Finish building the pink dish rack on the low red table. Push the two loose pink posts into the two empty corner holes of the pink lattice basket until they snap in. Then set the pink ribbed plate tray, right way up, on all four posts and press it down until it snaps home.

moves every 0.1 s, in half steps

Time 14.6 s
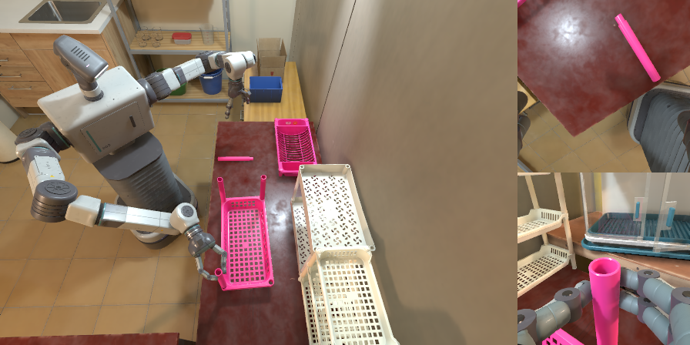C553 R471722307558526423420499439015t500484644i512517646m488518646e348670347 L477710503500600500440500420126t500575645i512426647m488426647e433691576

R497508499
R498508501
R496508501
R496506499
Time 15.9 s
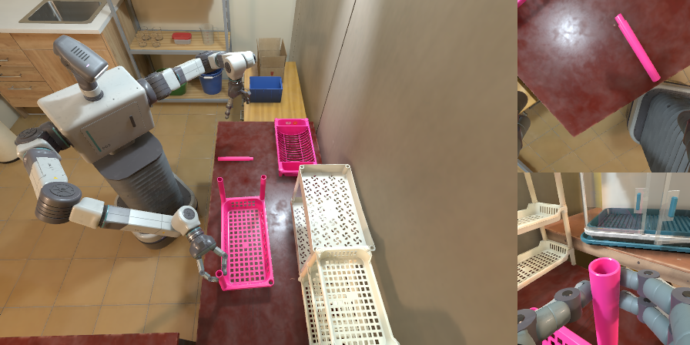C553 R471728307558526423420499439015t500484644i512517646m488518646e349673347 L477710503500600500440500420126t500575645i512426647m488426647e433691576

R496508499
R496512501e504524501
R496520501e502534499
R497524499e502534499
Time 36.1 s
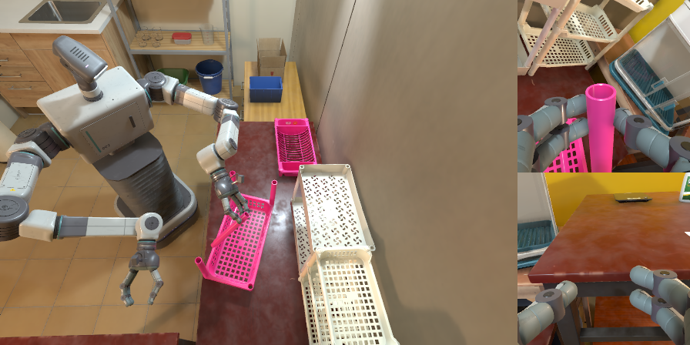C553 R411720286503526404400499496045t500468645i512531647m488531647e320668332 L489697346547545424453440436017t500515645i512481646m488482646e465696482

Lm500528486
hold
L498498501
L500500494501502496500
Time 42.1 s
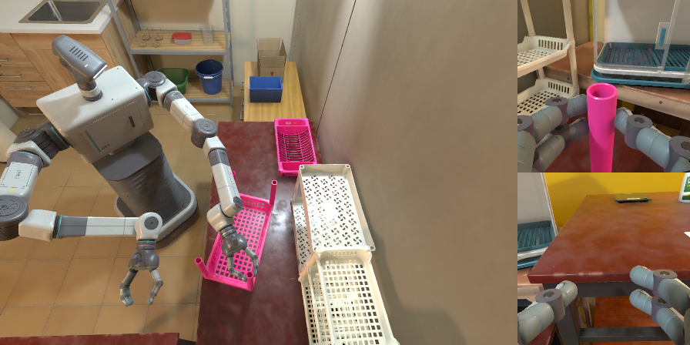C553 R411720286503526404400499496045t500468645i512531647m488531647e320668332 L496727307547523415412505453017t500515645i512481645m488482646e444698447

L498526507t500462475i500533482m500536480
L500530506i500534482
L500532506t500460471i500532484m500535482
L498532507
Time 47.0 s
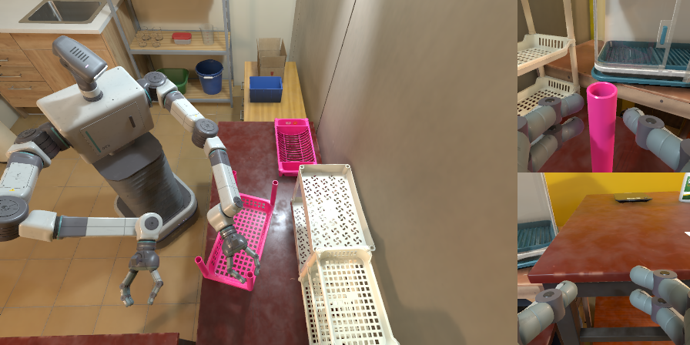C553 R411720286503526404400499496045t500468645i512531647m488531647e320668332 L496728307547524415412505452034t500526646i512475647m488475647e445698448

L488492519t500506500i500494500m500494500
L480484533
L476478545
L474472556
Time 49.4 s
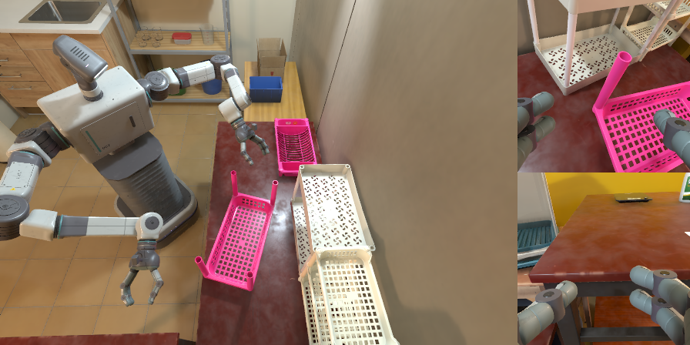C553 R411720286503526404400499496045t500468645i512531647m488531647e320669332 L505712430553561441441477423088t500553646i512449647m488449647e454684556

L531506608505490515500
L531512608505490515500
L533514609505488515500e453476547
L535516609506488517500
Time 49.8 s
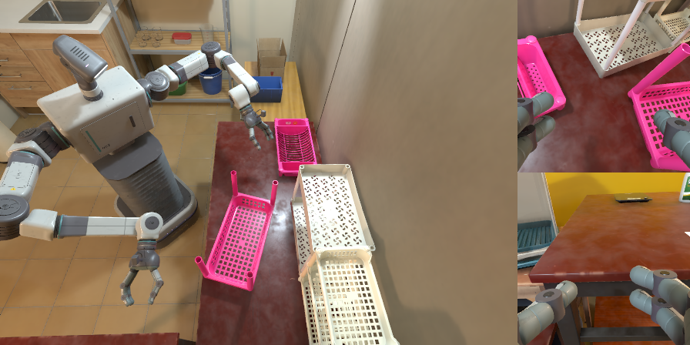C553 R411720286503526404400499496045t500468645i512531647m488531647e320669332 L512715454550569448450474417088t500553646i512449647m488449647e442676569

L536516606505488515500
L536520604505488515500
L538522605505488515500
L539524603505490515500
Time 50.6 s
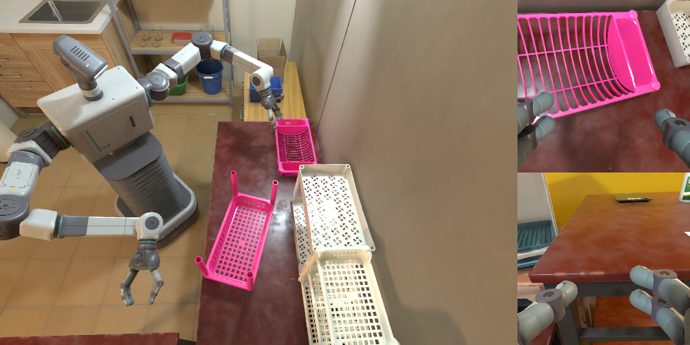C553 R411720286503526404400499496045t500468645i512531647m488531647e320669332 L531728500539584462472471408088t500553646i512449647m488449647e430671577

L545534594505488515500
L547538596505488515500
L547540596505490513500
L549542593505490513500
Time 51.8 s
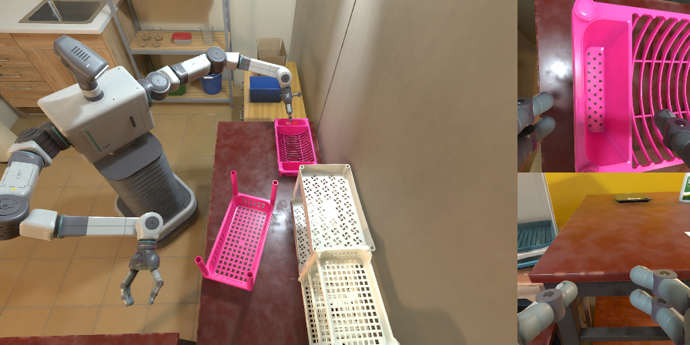C553 R411720286503526404400499496045t500468645i512531647m488531647e320669332 L553755544524594474496475403088t500553646i512448647m488449647e446682565

L497498499
L497496499
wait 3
L497494499
L498494494
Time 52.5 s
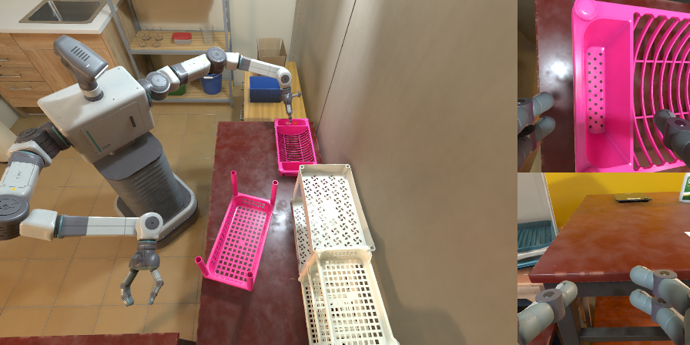C553 R411720286503526404400499496045t500468645i512531647m488531647e320669332 L554756544524594475496475403088t500553646i512448647m488449647e446682565

hold
hold
hold
L497502499
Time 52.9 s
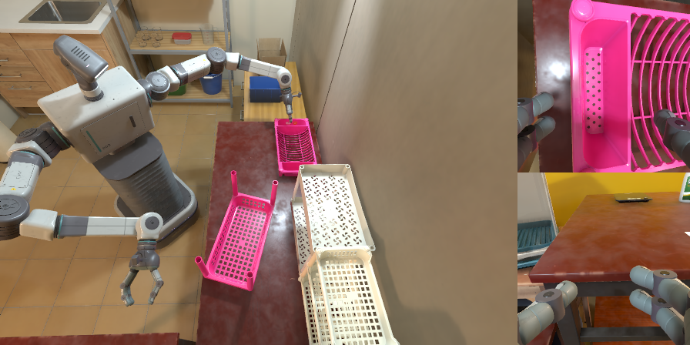C553 R411720286503526404400499496045t500468645i512531647m488531647e320669332 L554756543524594474496475403088t500553646i512448647m488449647e447682565

L501508496
L504520492
L505532492
L505538492
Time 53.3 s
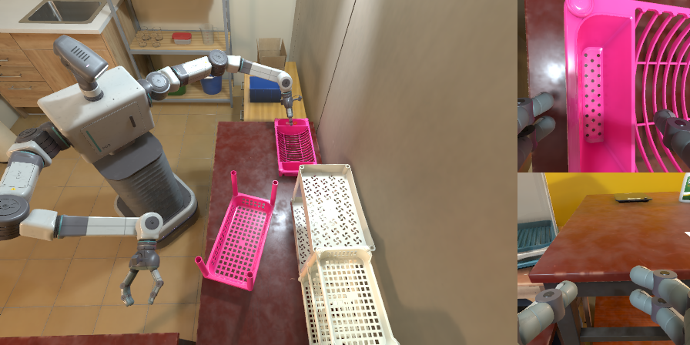C553 R411720286503526404400499496045t500468645i512531647m488531647e320669332 L555762542524594474496475403088t500553646i512448647m488449647e448685562

L507540489500500500500
L507538489
L505534490
L502524495
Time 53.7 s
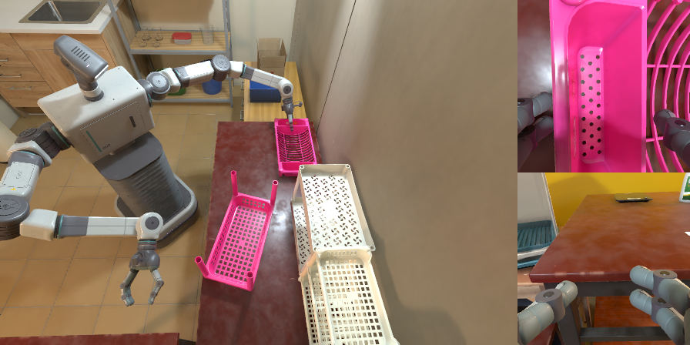C553 R411720286503526404400498496045t500468645i512531647m488531647e320669332 L557771539524594474496475403088t500553646i512448647m488449647e452689558

L501514497
hold
hold
Lt500496500i500501500m500502500
Lt500494500i500504500m500504500
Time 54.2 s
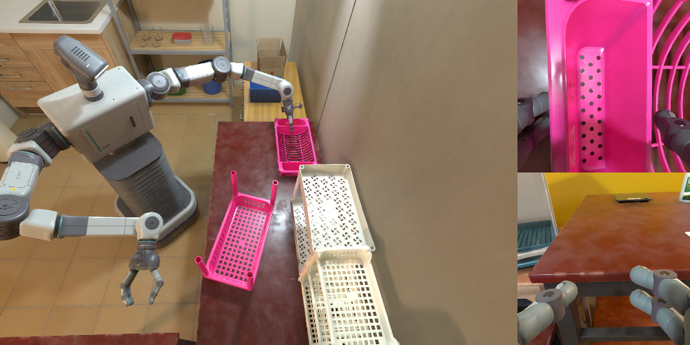C553 R411720286503526404400499496045t500468645i512531647m488531647e320669332 L557772539524594474496475403087t500553646i512449647m488449647e452691557

hold
Li500504500m500504500
Li500504500m500504500
Li500504500m500504500
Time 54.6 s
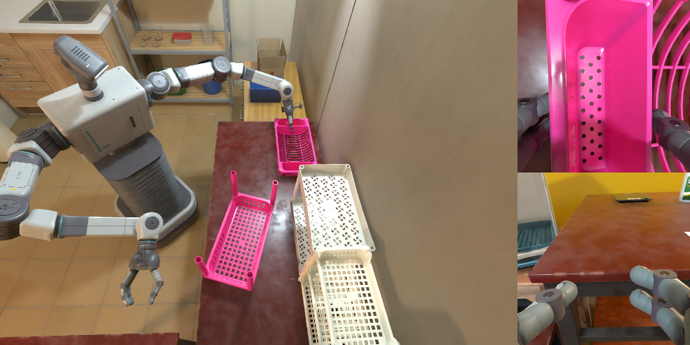C553 R411720286503526404400499496045t500468645i512531647m488531647e320669332 L557772539524594474496475403077t500548646i512454647m488454647e452691557

Lt500498500i500504500m500504500
Lt500497500i500504500m500504500
Li500504500m500504500
Lt500497500i500504500m500505500
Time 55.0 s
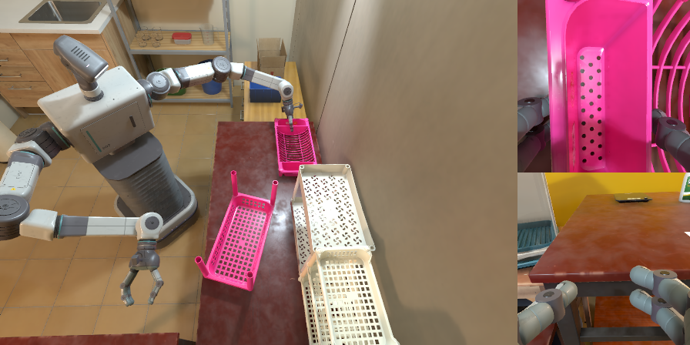C553 R411720286503526404400499496045t500468645i512531647m488531647e320669332 L557772539524594474496475403070t500545646i512458647m488458647e452691557

Lt500497500i500505500m500505500
Lt500496500i500505500m500505500
Lt500496500i500505500m500505500
Lt500496500i500505500m500505500
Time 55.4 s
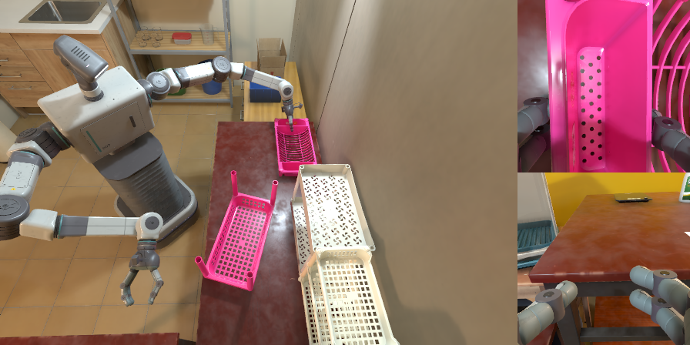C553 R411720286503526404400499496045t500468645i512531647m488531647e320669332 L557772539524594474496475403060t500541646i512464647m488464647e452691557

Lt500495500i500505500m500505500
Lt500500499i500506500m500506500
Lt500491499i500507499m500507499
Lt500472493i500520495m500520495
Lt500455483i500532489m500531489
Lt500452478i500536486m500536486
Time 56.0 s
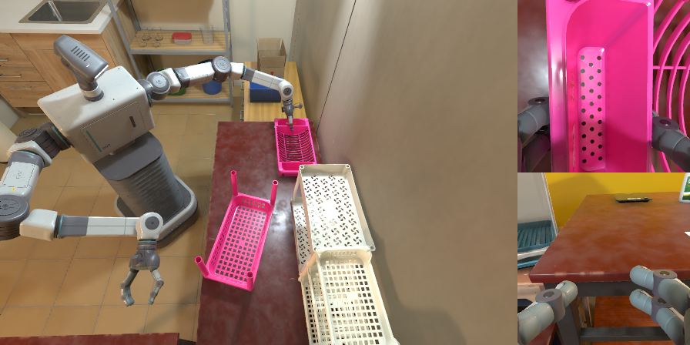C553 R411720286503526404400499496045t500468645i512531647m488531647e320669332 L557773539524594475496475403054t500539645i512467647m488468647e452691557

Lt500452478i500538485m500538485
hold
Li500539485
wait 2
L497490499
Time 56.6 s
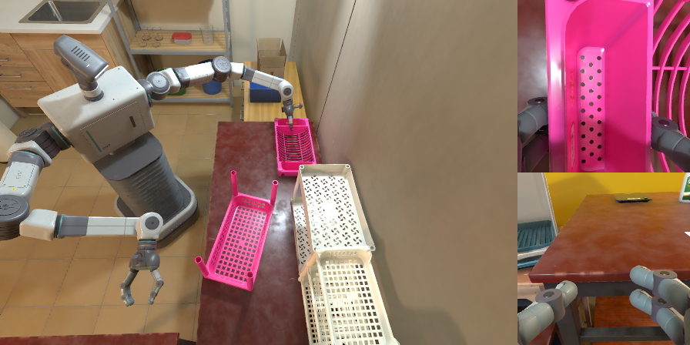C553 R411720286503526404400499496045t500468645i512531647m488531647e320669332 L558773539524594475496476403053t500537645i512467647m488468647e452691557

L497484499
L493472498
L490460495
L480442486
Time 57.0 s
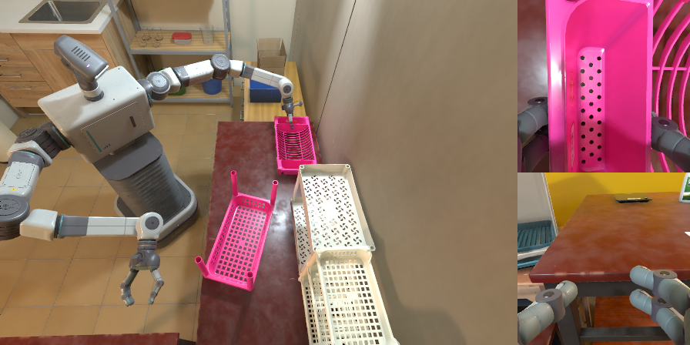C553 R411720286503526404400499496045t500468645i512531647m488531647e320669332 L557767538524594476496476403053t500537645i512467647m488468647e451688559

L469430479498502501500
L458420473496504499500
L447418466
L440416458496504501500e462472537
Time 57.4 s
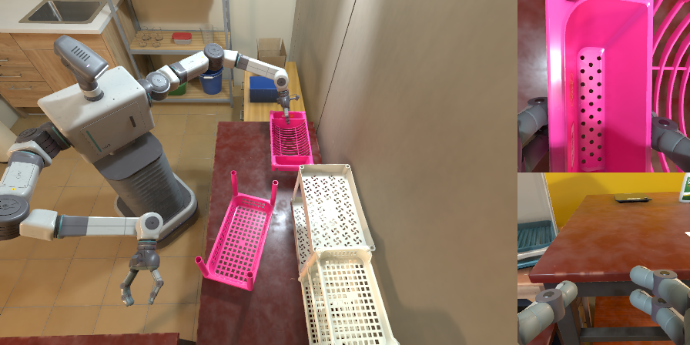C553 R411720286503526404400499496045t500468645i512531647m488531647e320669332 L547751532524594475494476403053t500537645i512467647m488468647e444679567

L439414454496504501500
L439414450496504501500
L439418450496504501500
L440418447496504501500
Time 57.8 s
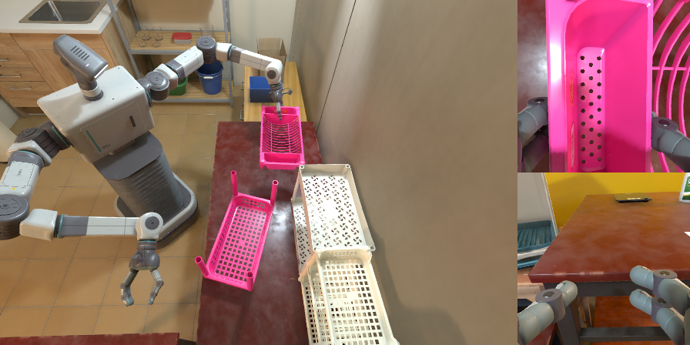C553 R411720286503526404400498496045t500468645i512531647m488531647e320669332 L534733521523594474491475404053t500537645i512467647m488468647e435674574

L442418445496504501500
L442420440496506501500
L443424436498506501500
L443432431498504501500
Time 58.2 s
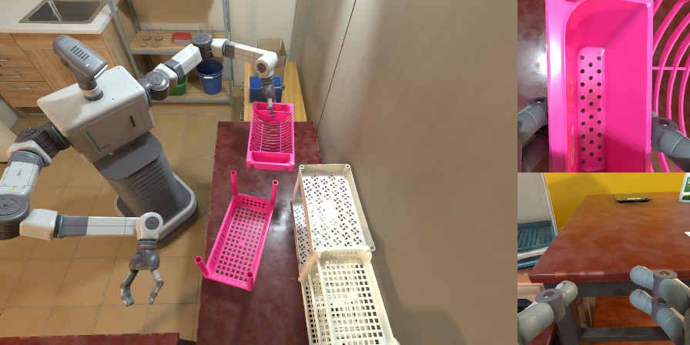C553 R411720286503526404400499496045t500468645i512531647m488531647e320669332 L522717508522594473488475404053t500537645i512467647m488468647e431671576

L444436427496504501500
L445444424496506501500e522512486
L447450417497506499500e531520480
L448462410497506499500
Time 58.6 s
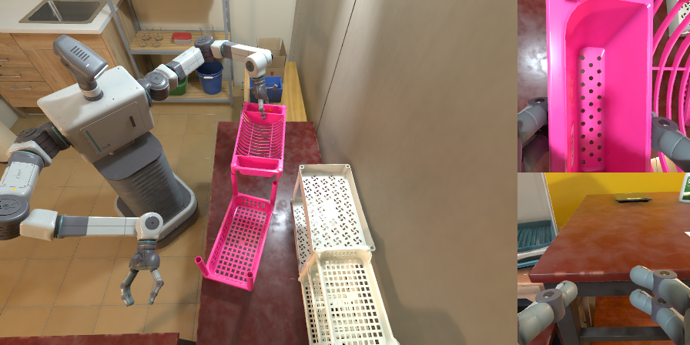C553 R411720286503526404400498496045t500468645i512531647m488531647e320669332 L512708493521594472485475404053t500537645i512467647m488468647e435672574

L451470405496506501500
L455482404496506501500
L459486398496506501500
L464490396498506501500
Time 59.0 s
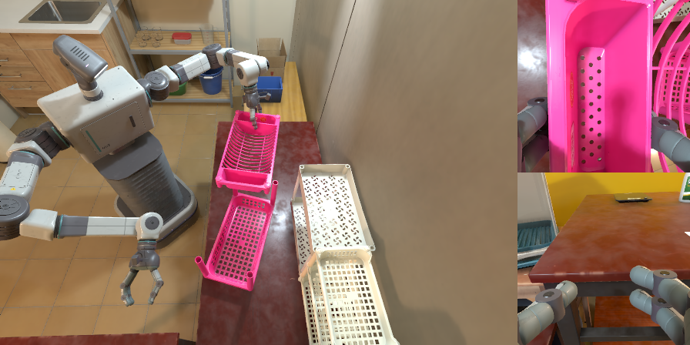C553 R411720286503526404400499496045t500468645i512531647m488531647e320669332 L502704468519594471480475405053t500537645i512467647m488468647e445677566

L468494393496506499500
L474494392496506499500
L478494393498506501500
L482494392498506501500
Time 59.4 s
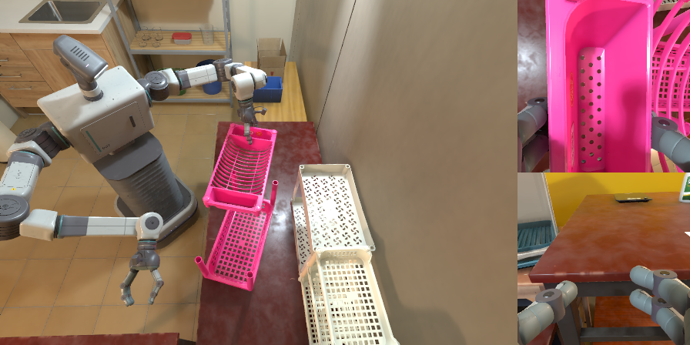C553 R411720286503526404400499496045t500468645i512531647m488531647e320669332 L497703444518594470476475406053t500537645i512467647m488468647e459685547

L486496390496506499500
L492496390496506499500
L497494393497504499500e530504394
L499496392497504499500
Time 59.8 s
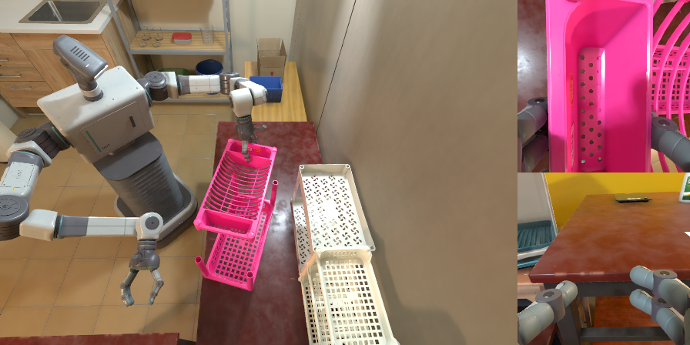C553 R411720286503526404400498496045t500468645i512531647m488531647e320669332 L496704423516594470473475407053t500537645i512467647m488468647e467688524

L502496395496504499500
L503502409496504499500
L503508427497504499500
L503516450
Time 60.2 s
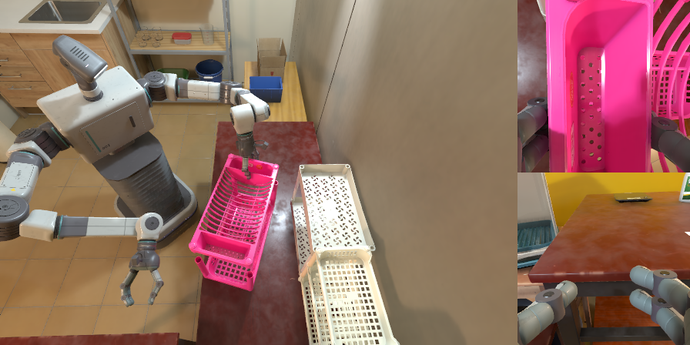C553 R411720286503526404400499496045t500468645i512531647m488531647e320668332 L497705403516594469470475408053t500537645i512467647m488468647e469688505

L502520470496502499500
L500522487
L497520499
L497512503
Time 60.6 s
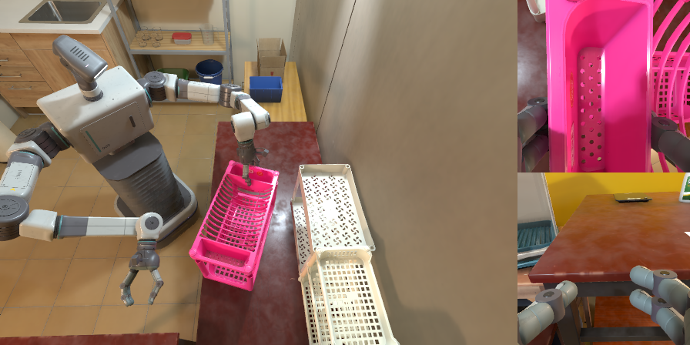C553 R411720286503526404400499496045t500468645i512531647m488531647e320668332 L498711398516594468469474409053t500537645i512467647m488468647e469690503

L498506501
L498500501
hold
hold
hold
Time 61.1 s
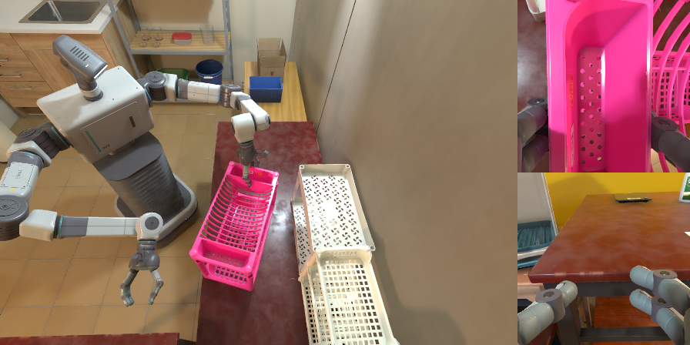C553 R411720286503526404400499496045t500468645i512531647m488531647e320668332 L498712398516594468469474409053t500537645i512467647m488468647e469690503

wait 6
L497496503
hold
L498496501
hold
hold
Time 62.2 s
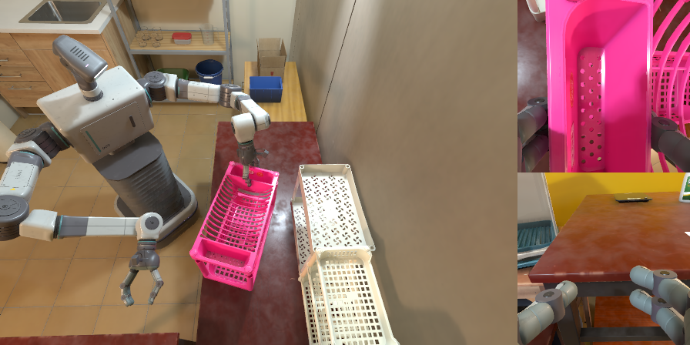C553 R411720286503526404400499496045t500468645i512531647m488531647e320668332 L498712398516594468469474409053t500537645i512467647m488468647e469690503

L498496501
L500498500500498500500
L500500500
L500502500
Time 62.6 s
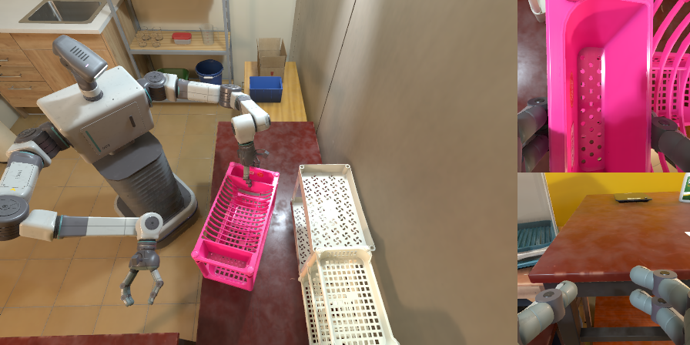C553 R411720286503526404400499496045t500468645i512531647m488531647e320668332 L498713398516594469470475408053t500537645i512467647m488468647e469690503

L498502501497500499500
L497502503
L496502501498500501500
L498504501
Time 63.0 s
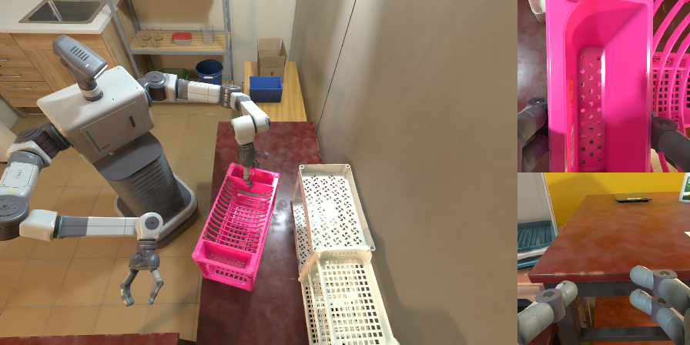C553 R411720286503526404400499496045t500468645i512531647m488531647e320668332 L498715398517594470470476408053t500537645i512467647m488468647e469691503

L498504501
L498502501
L496502501
L496502501498498501500t500453480
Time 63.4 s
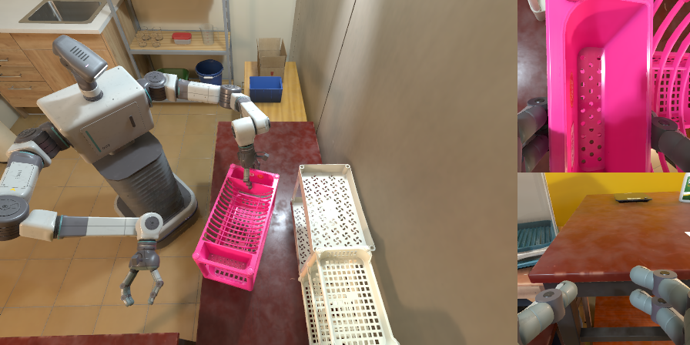C553 R411720286503526404400499496045t500468645i512531647m488531647e320668332 L499716398516594470469476408053t500537645i512467647m488468647e469691503

hold
L498500501
L498502501
L499502503
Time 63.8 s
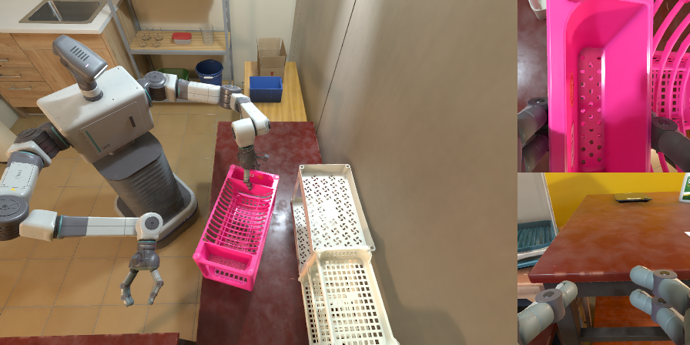C553 R411720286503526404400499496045t500468645i512531647m488531647e320668332 L499718398516594470470476408053t500537645i512467647m488468647e469692503

L497500503497502499500
L496500501
L496500501
L498500501
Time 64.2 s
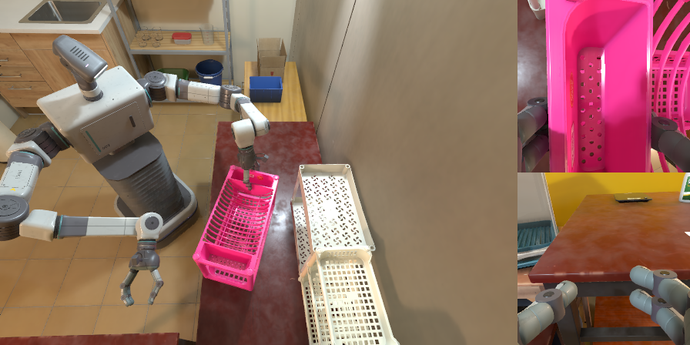C553 R411720286503526404400499496045t500468645i512531647m488531647e320668332 L498719398517594470469476408053t500537645i512467647m488468647e469692504

L498498501
L498498501
hold
hold
hold
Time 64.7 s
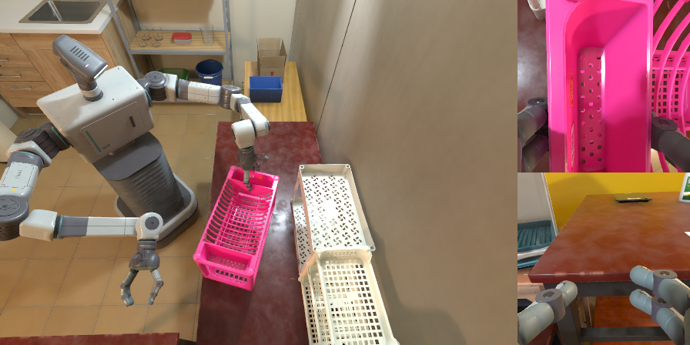C553 R411720286503526404400499496045t500468645i512531647m488531647e320668332 L499719398517594470469476408053t500537645i512467647m488468647e469693504

L498496501500500500500t500474494i500521495m500521495
Lt500499500i500501500m500501500
Lt500501500i500499500m500499500
L496498501t500501500i500499500m500499500
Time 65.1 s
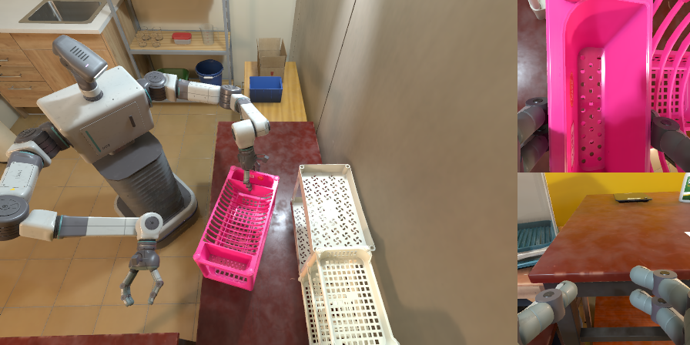C553 R411720286503526404400499496045t500468645i512531647m488531647e320668332 L499719398517594470469476408058t500539645i512464647m488465647e469692504

Lt500501500i500499500m500499500
Lt500502500i500498500m500498500
Lt500504500i500497500m500497500
Lm500497500
Lt500501500i500497500m500496500
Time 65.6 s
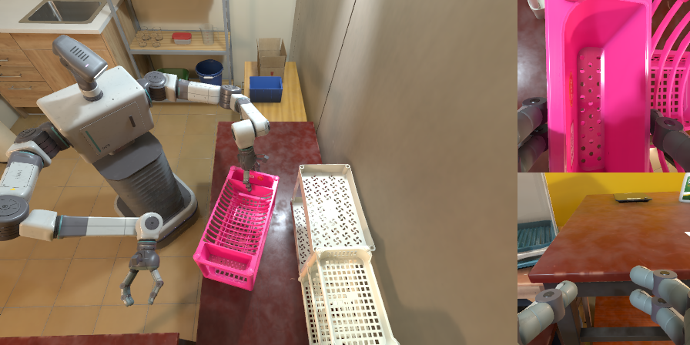C553 R411720286503526404400499496045t500468645i512531647m488531647e320668332 L498719398517594470469476408063t500542645i512462647m488463647e469693504

Lt500498500
Lt500503500i500493499m500493499
L499496504t500507500i500490499m500490499
Li500492500m500492500
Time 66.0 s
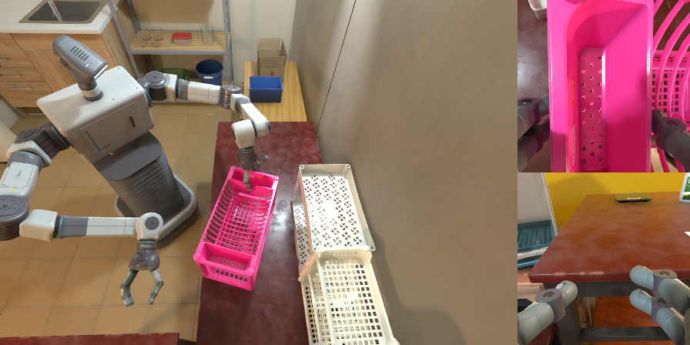C553 R411720286503526404400499496045t500468645i512531647m488531647e320668332 L499719399517594470469476408076t500547645i512454646m488454646e469693504

L498494505t500505500
L498494505
hold
hold
hold
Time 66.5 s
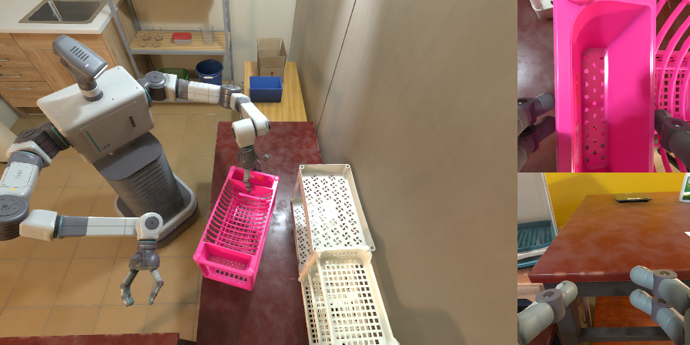C553 R411720286503526404400499496045t500468645i512531647m488531647e320668332 L499719399517594470469476408082t500550645i512451647m488451647e469693505

L497488503
L494478506
L489458510
L487442511499500503500t500495500i500502500m500502500
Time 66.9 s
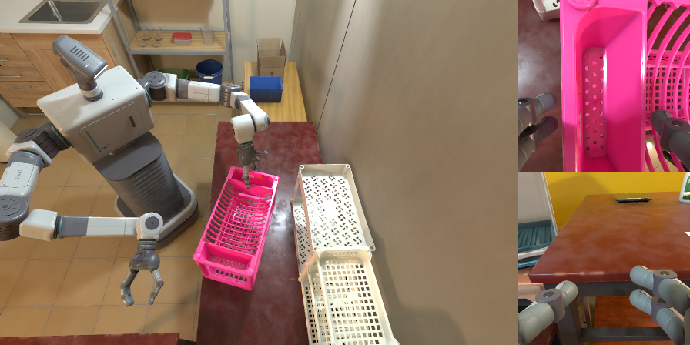C553 R411720286503526404400499496045t500468645i512531647m488531647e320668332 L498715401517594470469476408082t500550645i512451647m488451647e469691505

L482432498494500506500t500493500i500504500m500504500
L481434477486502509500i500504500m500504500
L478444446479504514500t500497500i500505500m500505500
L477456419473504520500i500505500m500505500
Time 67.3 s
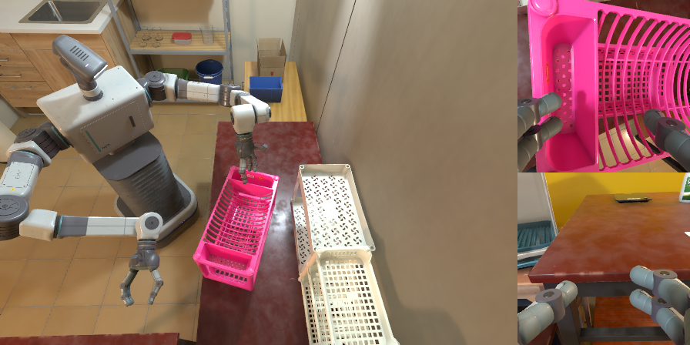C553 R411720286503526404400499496045t500468645i512531647m488531647e320668332 L493700393507591458470462412071t500544645i512456647m488456647e469688501

L475474401470504524500t500496500i500505500m500505500
L477488396470504522500i500505500m500505500
L476498394470506522500t500495500i500505500m500505500
L478508397470506522500t500495500i500505500m500505500
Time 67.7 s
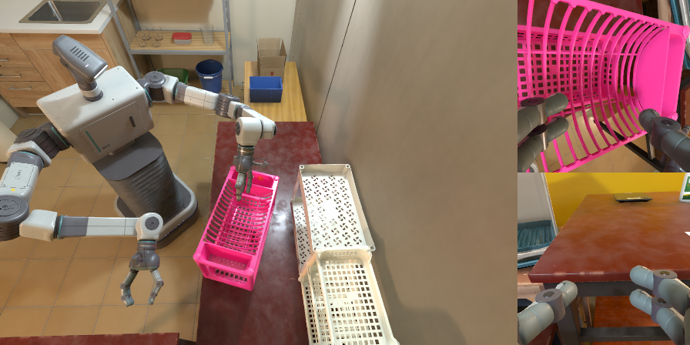C553 R411720286503526404400499496045t500468645i512531647m488531647e320668332 L488698369490579439476439425060t500539645i512462647m488462647e467692487

L479522406471504521500t500495500i500505500m500505500
L483532423478502514500t500495500i500505500m500505500
L487542445484502510500t500495500i500505500m500505500
L490546465489500506500t500495500i500505500m500505500
